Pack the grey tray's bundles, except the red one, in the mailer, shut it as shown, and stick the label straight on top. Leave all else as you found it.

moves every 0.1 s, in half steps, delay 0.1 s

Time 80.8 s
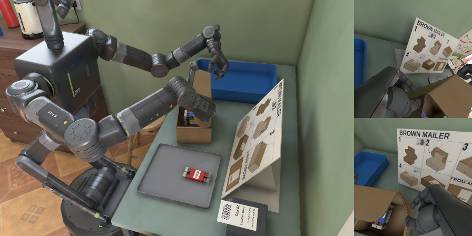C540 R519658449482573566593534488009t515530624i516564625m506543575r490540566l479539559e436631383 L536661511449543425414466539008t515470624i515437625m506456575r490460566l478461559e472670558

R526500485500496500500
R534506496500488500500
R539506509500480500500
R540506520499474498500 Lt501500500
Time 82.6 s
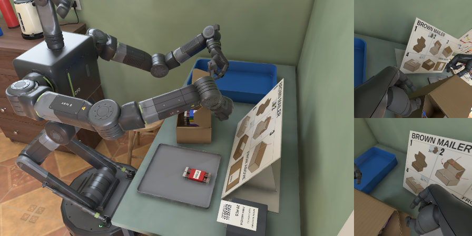C540 R532660451469574560594534507009t515530624i516564625m506543575r490540566l479539559e447630403 L536661511449543425414466539008t515469624i515437625m506456575r490460566l478461559e472670558

R484498513504490500500 L479500507497476499500
R484498517505486497500 L478500500495484498500
R488498520505484493500 L484498490493498495500
R493498517505480488500 L491496482493512490500t500501500
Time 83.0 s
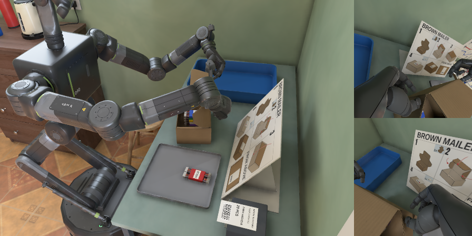C540 R530660454466572560593533514009t515530624i516564625m506543575r490540566l479539559e448631403 L534661512458542419410467530007t515469624i515437625m506456575r490460566l478461559e467677560

R496496518506476486500 L494496480494522488500
R498496517505476484500t502501500 L496494479492526484500
R498496517505476484500 L498494483491524482500
R497496511505484488500t504503500 L498496487495514489500
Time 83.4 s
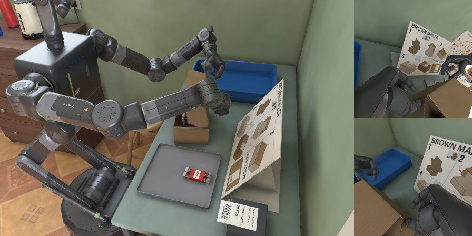C540 R529660457463574557593523530011t512528624i516564625m506543575r490540566l479539559e449632406 L533660509451541423413477543009t514471624i515437625m506456575r490460566l478461559e468676557

Rt505504500 Lt502498500
Rt506505500 Lt503497500
Rt507505500 Lt503496500
R496498505t507506499 Lt503495500
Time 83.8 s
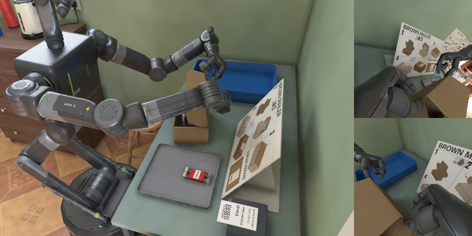C540 R529659458463574556591517537011t512528625i516564625m506543575r490540566l479539559e449632408 L533660508448542425415483549011t513473625i515437625m506456575r490460566l478461559e469675556

Rt507506499
Rt508506499 Lt504495499
Rt508506499 Lt504495499
Lt504494499
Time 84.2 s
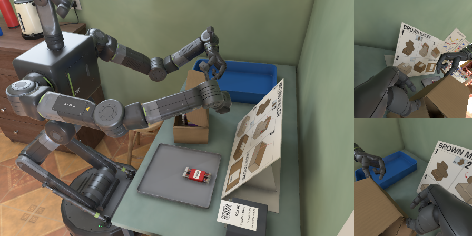C540 R529659458463574556591517537010t513529625i516564625m506543575r490540566l479539559e449633408 L533660508448542425415483549010t514472625i515437625m506456575r490460566l478461559e469675556

Rt508506498
Rt509507498 Lt504495499
Lt504495499
hold
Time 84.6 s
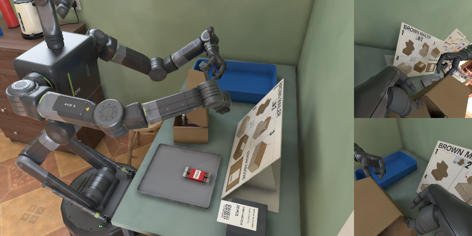C540 R529660458463574556591517537009t513530624i516564625m506543575r490540566l479539559e449633408 L533660508448542425415483549008t514470625i515437625m506456575r490460566l478461559e469675557

Rt509506499
Lt505496499
R494498505499502503500 L493500495501500502500
R479508507500508513500e494502485 L481508494503498514500
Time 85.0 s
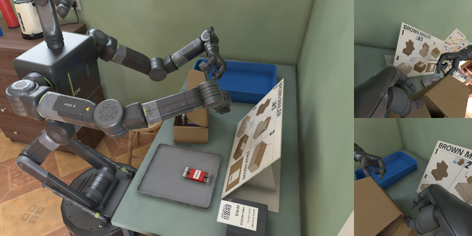C540 R529660458463574556591517537009t515530624i516564625m506543575r490540566l479539559e449633408 L533660508448542425415483549008t514470624i515437625m506456575r490460566l478461559e469675557

R461516507501514524500 L468518494506496524500
R454522508499516521500t508506499 L461524493506492520500e473528521
R455526509497514508500 L461524493504492507500e464536525
R459526512496514488500 L462524492501490488500t503493499
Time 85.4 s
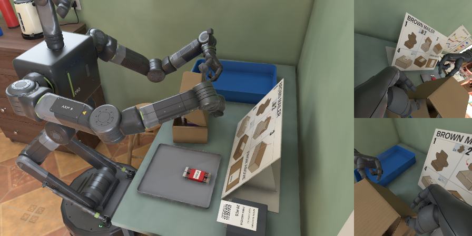C540 R523662458459570558591529530008t516531624i516564625m506543575r490540566l479539559e446634401 L528663508445537425416471547011t516472625i515437625m506456575r490460566l478461559e466678559

R461526511495512473500t506505499 L465526493500488473500t503492499
R465522511496508466500 L468522494500490464500t502492499
R469520509497506463500t504502500 L471518497499494462500t501494499
R472522507496504462500t498502500i500499500m500500499 L474520498497498463500t500495499
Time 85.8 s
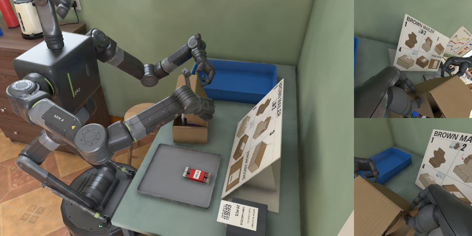C540 R516667459475577559596515522005t519533624i516564625m506543575r490540566l479539559e438640387 L521668508457545421410485541008t518469624i515436625m506456575r490460566l478461559e456688562

R474522507497502463500t497505499i501494499m500500497r500500498l500500498 L477522498498500465500t499495499
R478520505495496464500t497509497i501491497r500500497l501500497e467518470 L481522498498504465500
R481518503495492464500t500505498i500495498m500500497 L485520497499508462500t499496499
R483518502495490464500t503505499i500496499m500500497r500500497l501501497 L486516498499508462500
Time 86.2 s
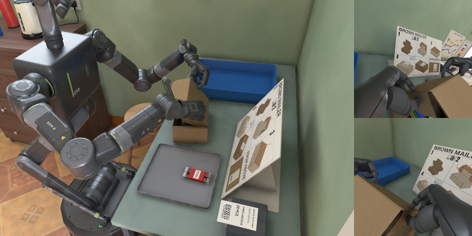C540 R512672460498583556597488521004t515534624i516562625m506544572r490540564l479539558e429645378 L517672508471553420409511541007t516468624i515436625m506456575r490460566l478461559e446695563

R483518502493490465500m500500497r500500497 L486514498500510464500
R483516502493490465500t504505499m500500497l500500498 L488514499500510464500i499502500
R486518503493490465500m500500497r499501498l500501498 L490514498500510464500t499497499
R487520502492490466500m500500497r499501498 L490514498501510463500
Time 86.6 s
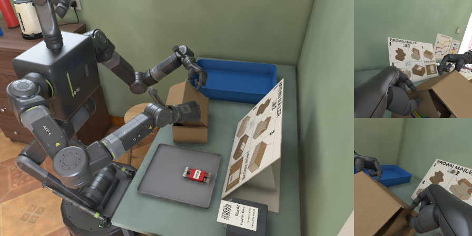C540 R510675460518583552587462531003t516535624i516561625m506544569r491540561l479540555e422652374 L515676509482560422421538548007t516468624i515436626m506456575r490460566l478461559e440698561

R488514499492490468500t502503500i499499500l500501499 L494510501503508467500t500498499
R500496491496494479500t501501500i499500500r500501499 L504494507502506479500
R511476483498498492500t500499500i499500500m500500501r500500501l500500501 L515474512
R520462483t498499500i500499500m500500502l500499502 L523460513t500498500i500502499
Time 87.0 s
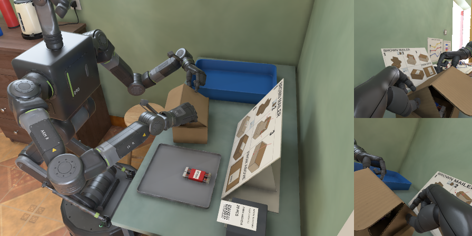C540 R509676459531581550577448537002t517536624i515562625m506544566r490541559l479541553e419654372 L515677509489564423432552552007t515468624i515436626m506456575r490460566l478461559e439699561

R520460487m500500503r500500502e514460497 L522458509t500499500e536480500
R510472493t499495501i500502501m500500505r500499505l500499504e510472497 L511472503t500502501
Rm500501504l501499504e504490500 Lt500503501i500499500
Rt500496501m500501503r500499504l501499504 L497496499
